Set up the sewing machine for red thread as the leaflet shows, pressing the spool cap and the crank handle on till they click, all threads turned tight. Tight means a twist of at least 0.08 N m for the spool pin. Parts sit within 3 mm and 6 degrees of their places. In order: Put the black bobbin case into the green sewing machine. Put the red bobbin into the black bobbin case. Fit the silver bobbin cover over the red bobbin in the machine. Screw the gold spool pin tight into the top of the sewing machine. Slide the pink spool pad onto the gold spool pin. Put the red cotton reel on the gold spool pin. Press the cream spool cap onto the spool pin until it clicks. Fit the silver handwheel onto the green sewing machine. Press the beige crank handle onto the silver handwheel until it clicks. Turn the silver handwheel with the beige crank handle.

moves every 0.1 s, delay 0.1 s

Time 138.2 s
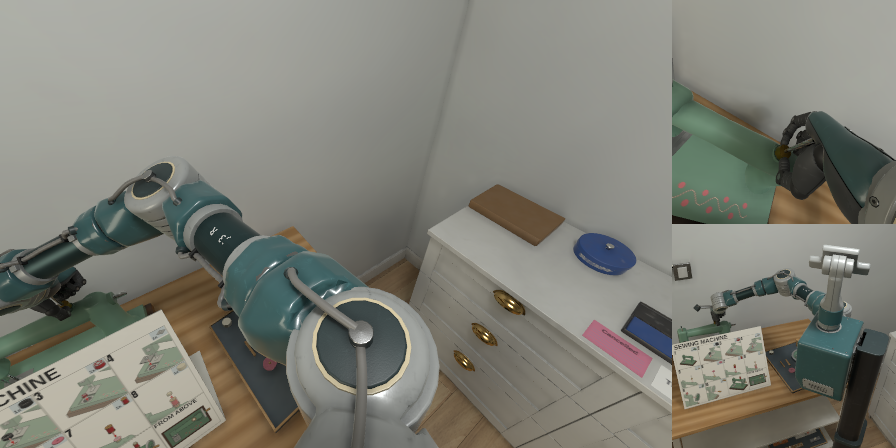C543 R356637332499600503447497585007t514532608i522562609m507545569r490542562l479540556e447561329 E420543

Rt506507496
Rt502499499i499500499
Rt502498499i499503499
Rt501497499i499504499
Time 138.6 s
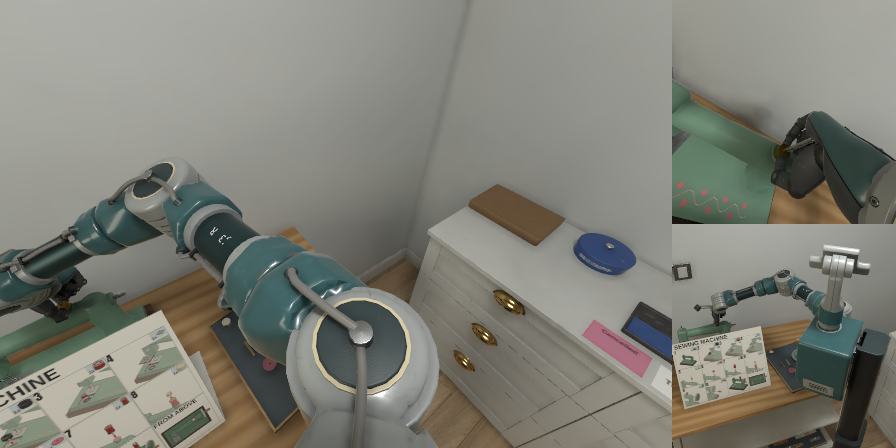C543 R356637332499600503447497585009t519530607i518563609m507545569r490542562l479540556e447561329 E420543

Rt498498499i502503500
Rt492500500i507501500
Rt487502500i511498500
Rt488503500i511496500
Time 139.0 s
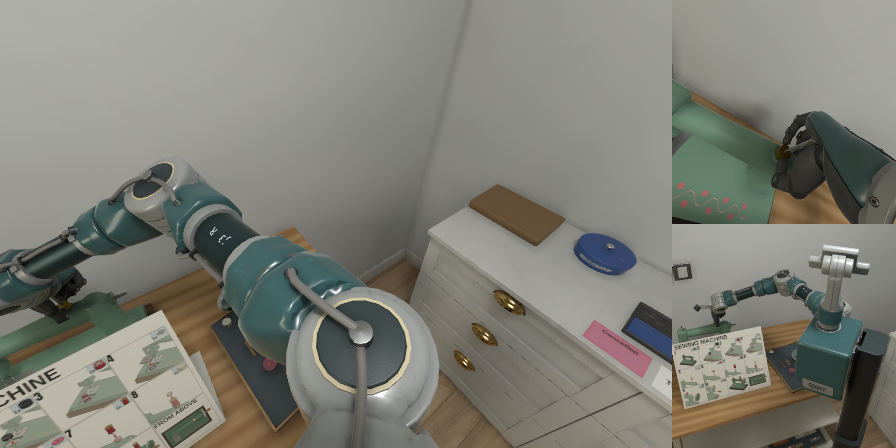C543 R356637332499600503447497585013t514528606i522566608m507545569r490542562l479540556e447561328 E420543

Rt493504500i505494500
Rt501507499i499492499
Rt506509498i495490497
Rt507507498i495492497
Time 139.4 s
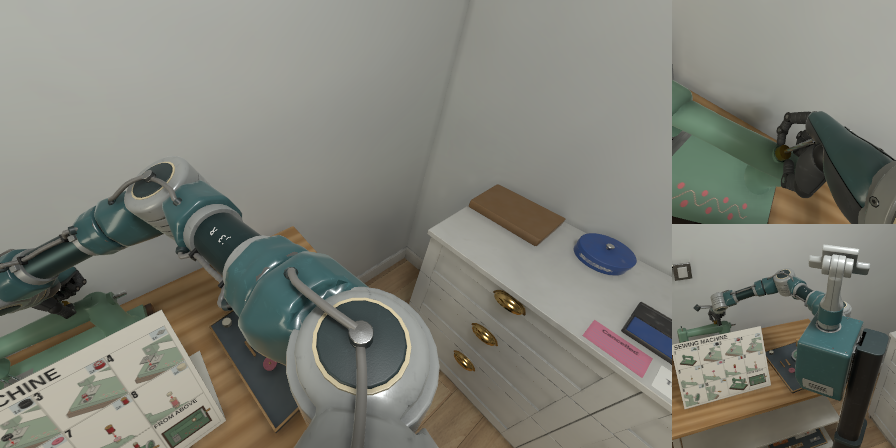C543 R356637332499600503447497585004t506533606i529559608m507545569r490542562l479540556e447561328 E420543

hold
Rt506505498i495494497
Rt507505498
Rt508505497i494494496
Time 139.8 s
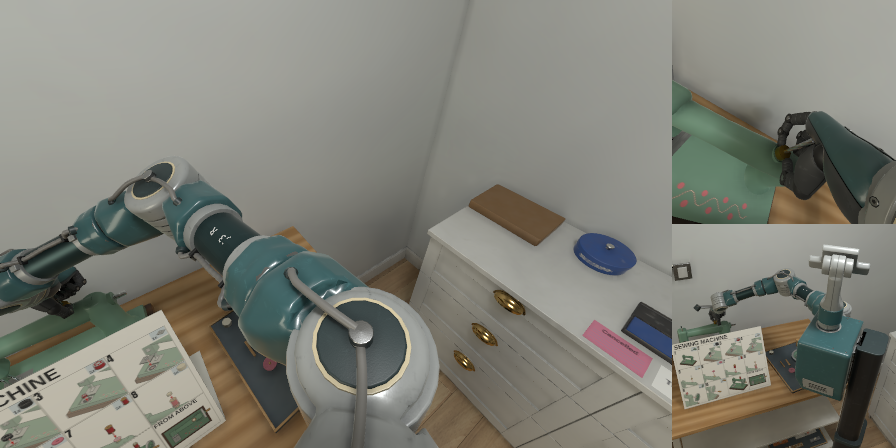C543 R356637332499600503447497585004t509534607i527559609m507545569r490542562l479540556e447561329 E420543

Rt508505497i494494496
Rt509506497
Rt508506496i497492496
Rt507507496i498492496
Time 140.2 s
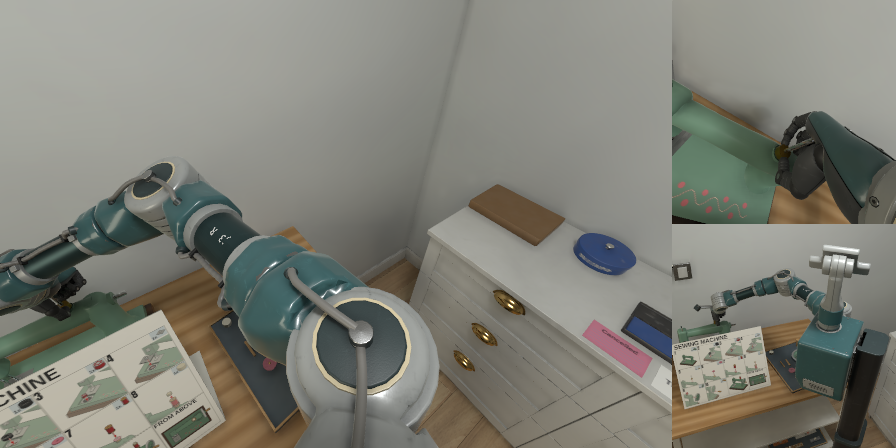C543 R356637332499600503447497585007t515532608i520562610m507545569r490542562l479540556e447561329 E420543

Rt504499499i498499499
Rt502498499i499502499
Rt501497499i499504499
Rt499498499i500503499
